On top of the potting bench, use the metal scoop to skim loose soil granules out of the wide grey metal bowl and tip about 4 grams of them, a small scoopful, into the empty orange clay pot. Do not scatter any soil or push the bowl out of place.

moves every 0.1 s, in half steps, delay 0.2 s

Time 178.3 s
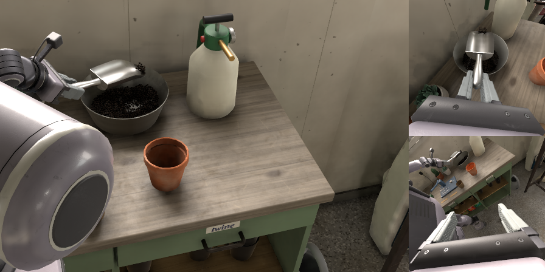C543 R521659335481565574596528500094e528676246 L441709505546567558566518427022e365643432

L486488508489510513500e529422526
L484484513485512518500e538418530
L485480518484514520500e535444526
L486480520483516523500
L490480520483518523500
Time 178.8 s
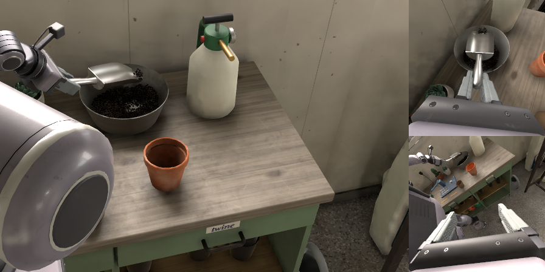C543 R521659335481565574596528500094e528676246 L439706507543577548558518420022e370630436

L493482519484518526500
L497484518484518526500
L501486520484518526500
L505488521486518527500
L508496518489516524500
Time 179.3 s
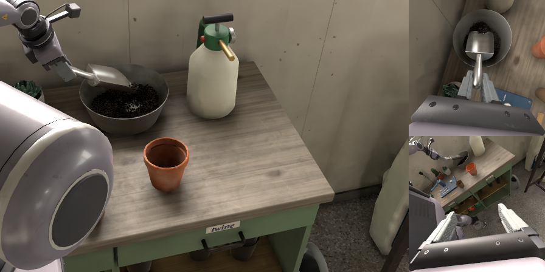C543 R521659335481565574596528500094e528676246 L437702512529591528539515409022e377628443

L509504514490512520500
L508516512495508513500
L508528507
L509534504
L511530504
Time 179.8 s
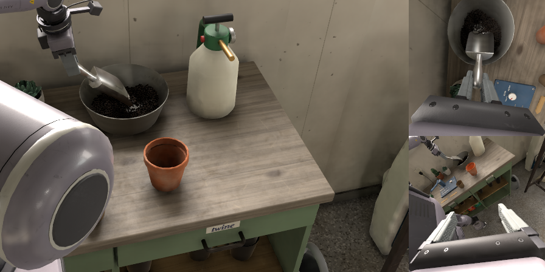C543 R521659335481565574596528500094e528676246 L439703516515597517526512404022e387631452

L515522506501500498500
L516514508501500496500
L517510506502500494500
L519508507503500493500
L517508506503500493500
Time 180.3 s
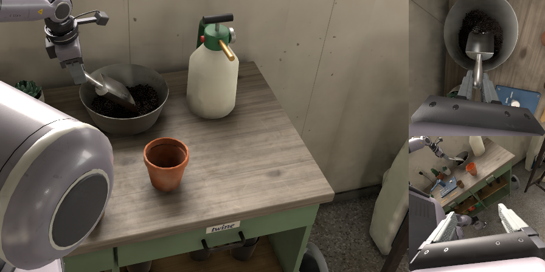C543 R521659335481565574596528500094e528676246 L443709518517597518526513404022e390633455

L515508506503500493500
L507504503505500487500
L500502500506500483500
L489498496510500478500
L483496494512500475500
